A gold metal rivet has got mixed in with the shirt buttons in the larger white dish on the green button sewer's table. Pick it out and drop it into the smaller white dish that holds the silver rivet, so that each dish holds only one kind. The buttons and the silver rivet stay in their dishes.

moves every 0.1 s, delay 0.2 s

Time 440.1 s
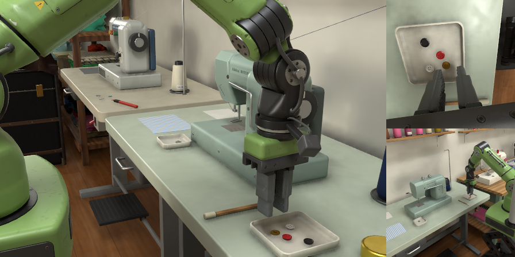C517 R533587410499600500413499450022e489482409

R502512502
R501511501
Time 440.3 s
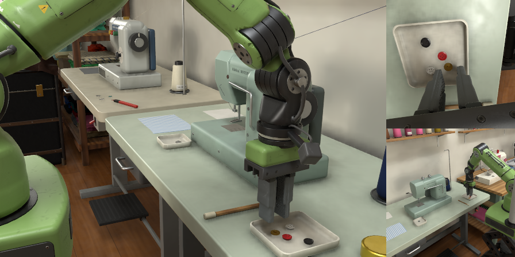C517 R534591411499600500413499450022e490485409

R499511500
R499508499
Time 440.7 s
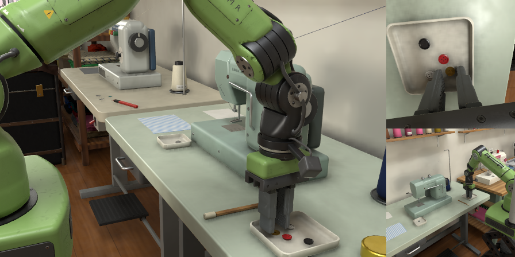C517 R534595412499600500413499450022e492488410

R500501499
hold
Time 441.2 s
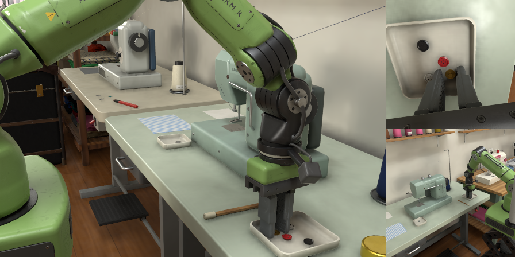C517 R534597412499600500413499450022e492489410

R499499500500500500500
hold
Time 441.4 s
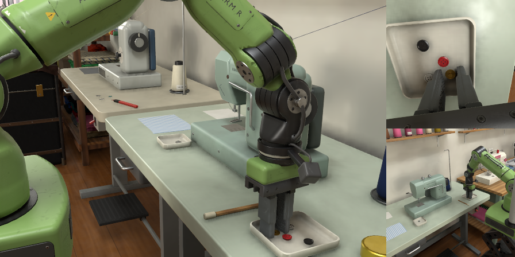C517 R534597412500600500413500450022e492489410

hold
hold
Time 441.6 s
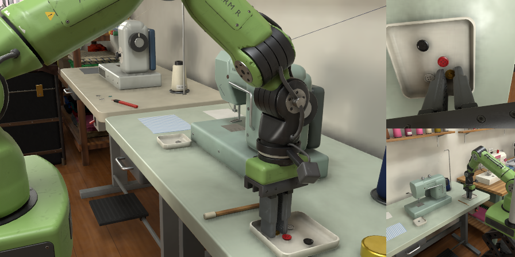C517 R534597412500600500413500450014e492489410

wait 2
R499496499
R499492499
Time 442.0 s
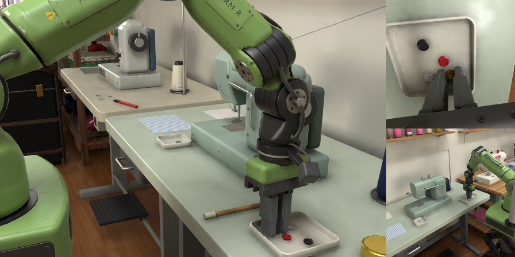C517 R534597412500600500413500450014e492489410

R500487499
R498484501
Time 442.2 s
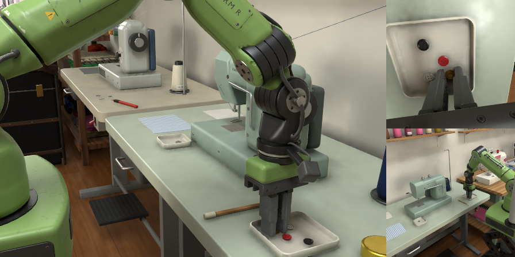C517 R534595412500600500413500450014e492488410

R492483510501500500500
R484485522502501499500
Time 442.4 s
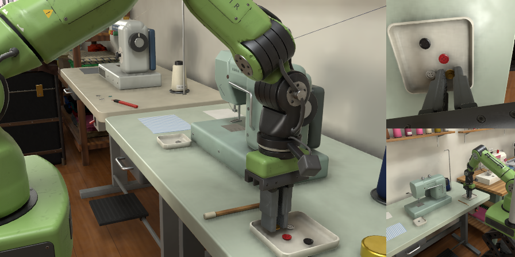C517 R534592412500600500413500450014e490486410

R478487536503501499500e480487518
R474489547503501499500e478488521
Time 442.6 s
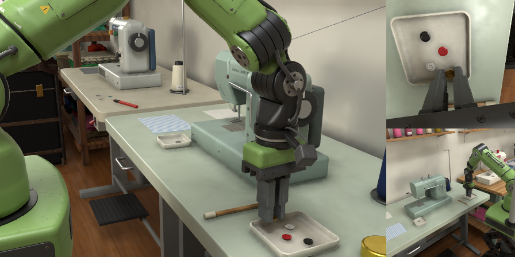C517 R531589416501600501413501450014e487483411

R473491552503501499500e478490521
R474492553504502499500
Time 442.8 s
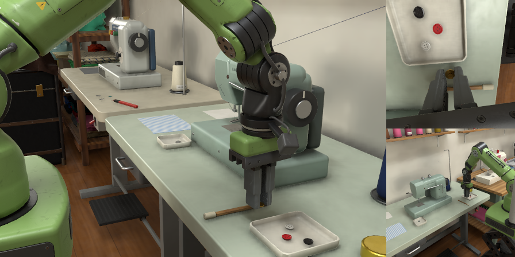C517 R525587426501600504413503451014e483480416

R475494553504502499500
R476495553504502499500
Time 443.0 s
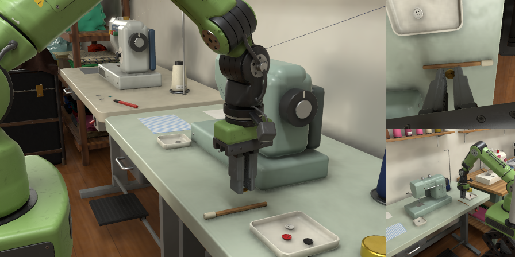C517 R520586437502600506412505452014e478478420

R476496554504501498500
R476497554504501498500
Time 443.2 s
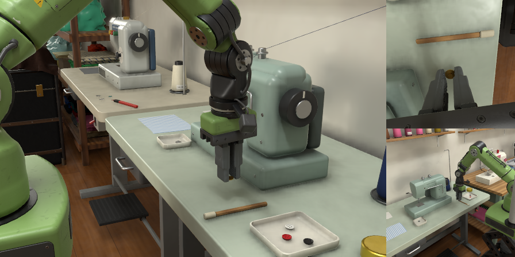C517 R514585448503600509412507454014e474478424

R477497554504501498500
R478498554504502499500
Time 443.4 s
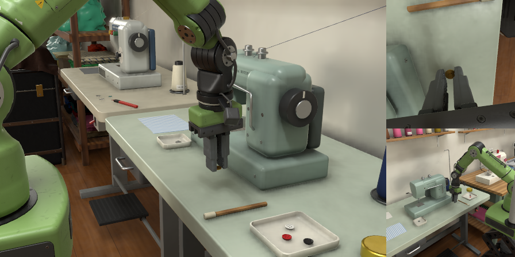C517 R509584460504599511411509455014e470478428

R477499554504502499500
R477499553504501498500
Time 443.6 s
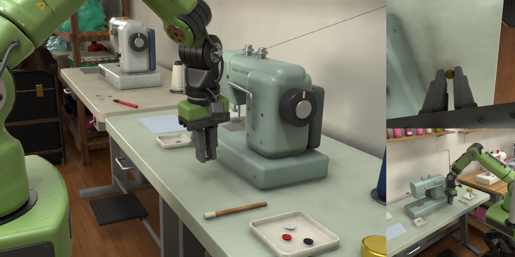C517 R504584472505599514411511456014e467480432

R478499554505501498500
R478500554505502499500
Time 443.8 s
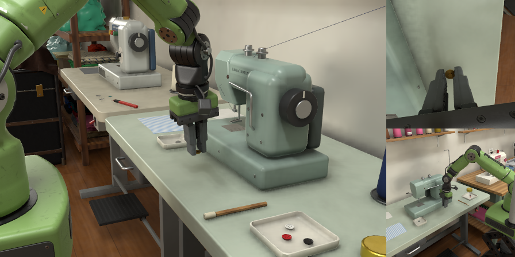C517 R499584483506598516410513457014e464483436

R479502554504502499500
R480502555504501498500
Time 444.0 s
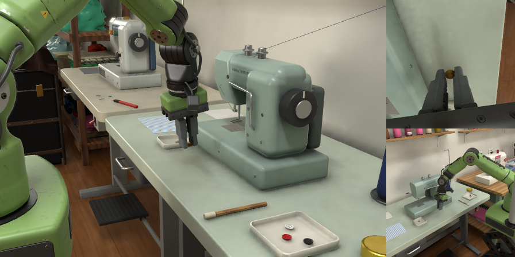C517 R494585495507598519410515459014e462486440

R481503555505501498500
R482504553505502498500
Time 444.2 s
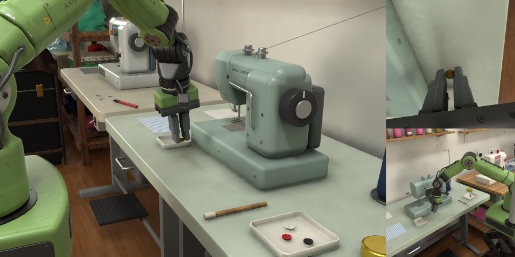C517 R489585506508597521410516460014e459492445

R486506547
R489507539503501499500
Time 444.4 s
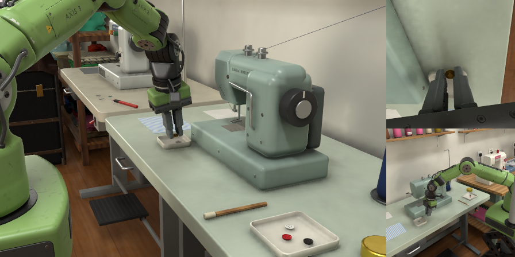C517 R486586515509597524409518461014e458496447

R494506527503501499500
R497504516
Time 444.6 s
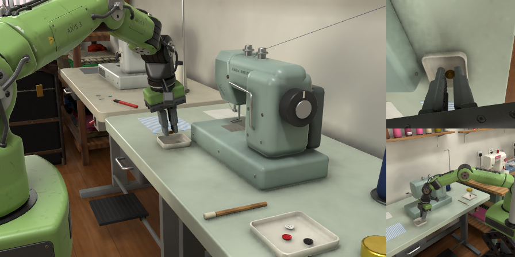C517 R483588527510596525409519463014e455510453

R499502506
hold
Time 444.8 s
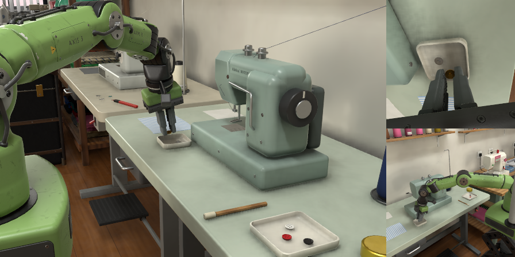C517 R482589531511596527409520464014e455516455

R500499498501500500500
hold
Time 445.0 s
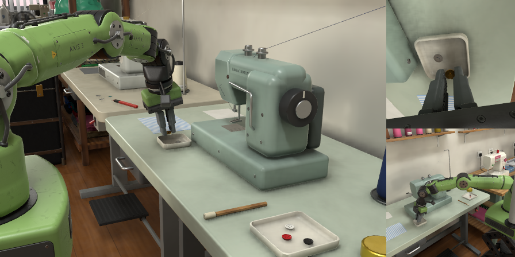C517 R482590531511596527409521464014e455518455

hold
hold
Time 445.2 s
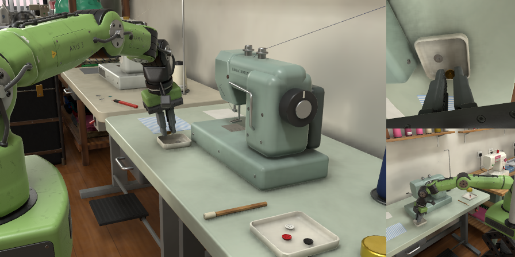C517 R482590531511596528409521464014e455517455

hold
hold
R500498497
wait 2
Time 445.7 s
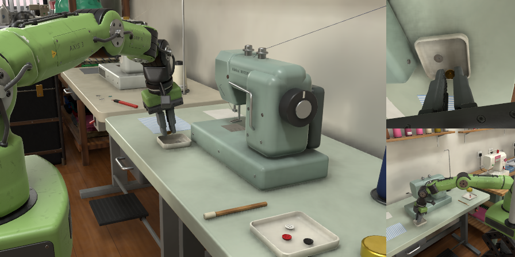C517 R482590531511596528409521464014e455517455

hold
R502500500
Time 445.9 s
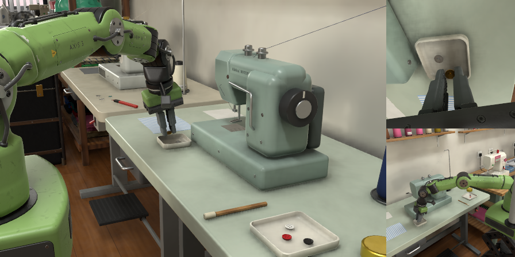C517 R482590531511596528409521464014e455516455

R505501501
R504503500
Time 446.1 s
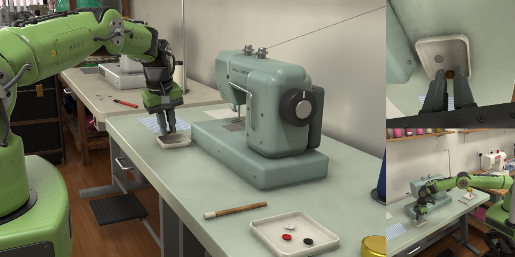C517 R482590531511596528409521464014e455517455

R501504499
R499505498
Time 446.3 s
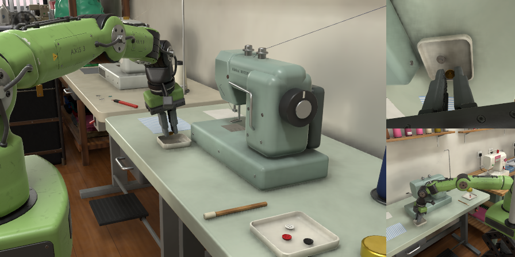C517 R484591531511596527409521464014e456520455

R499504498
R499502498
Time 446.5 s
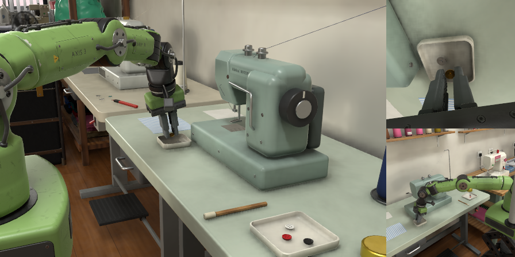C517 R484592531511596528409521464014e456521455

R499500498500500500510
R499499498500500500509
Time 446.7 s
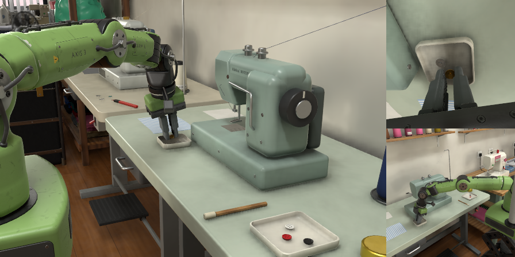C517 R483593531511596528409521464014e456522455

hold
hold
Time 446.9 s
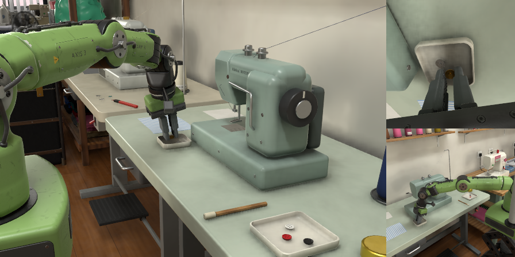C517 R483593531511596527409521464020e456522455

R500498498
R500493498
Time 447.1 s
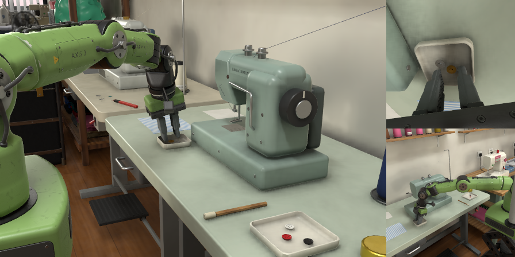C517 R483593531511596527409521464024e456522455

R499487498
R499478497
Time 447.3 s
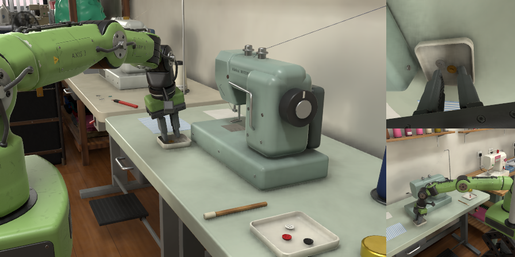C517 R484593531511596527409521464023e456522455

R498470496500500500540
R497463494500500500540
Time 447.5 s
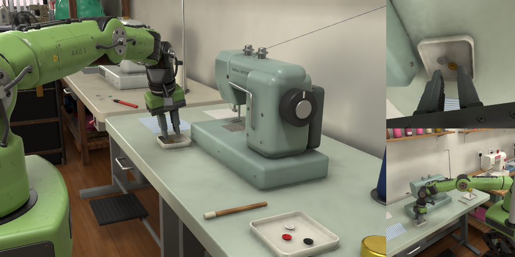C517 R483589531511596527409521464023e456518455

R496459491500500500540
R495458488500500500540
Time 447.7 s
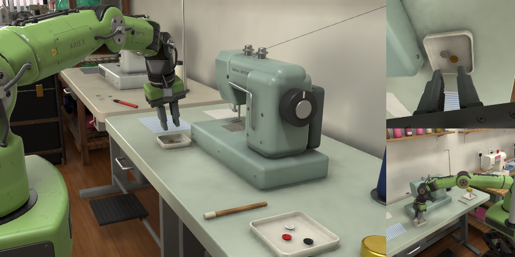C517 R483582531511596528409521464029e455512454

R494460486500500500540
R494468487500500500536
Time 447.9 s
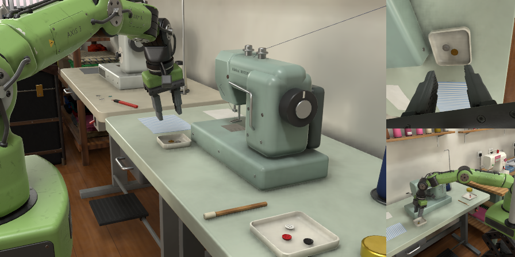C517 R482573528511595528409521464057e454503452

R495477489
R497488493
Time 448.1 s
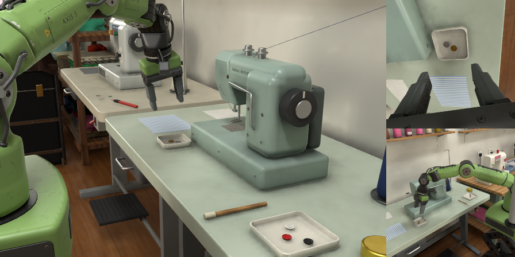C517 R481566526511595528409521464063e453495449

hold
hold
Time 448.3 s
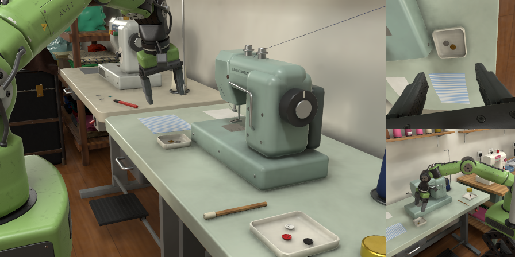C517 R481563524511595528409521464089e453492448

hold
hold
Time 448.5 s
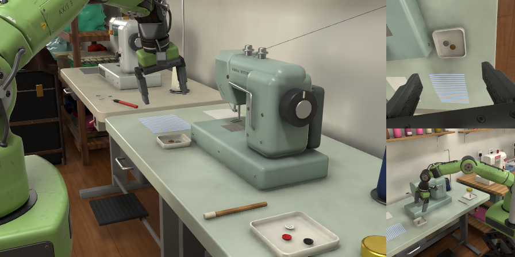C517 R481563524511595528409521464093e453493448

hold
hold
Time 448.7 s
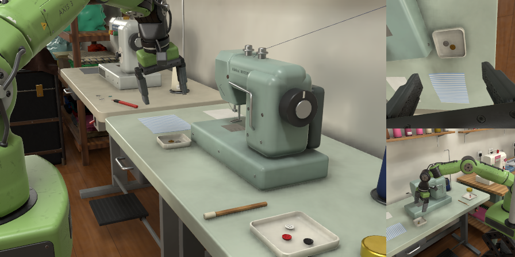C517 R481563524511596528409521464093e453493448

hold
hold
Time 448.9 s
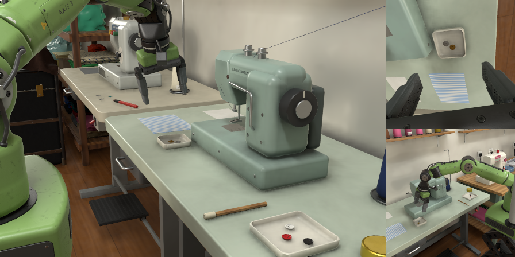C517 R481563524511596528409521464093e453493448

hold
hold
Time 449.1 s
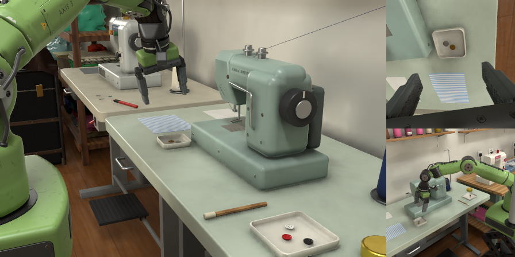C517 R481563524511596528409521464093e453493448

hold
hold
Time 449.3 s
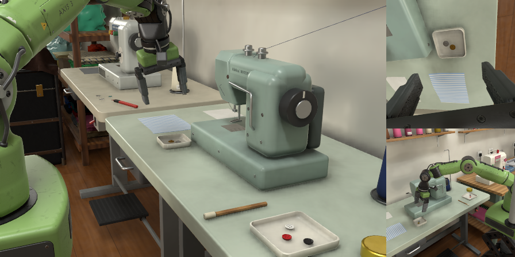C517 R481563524511596528409521464093e453493448

done
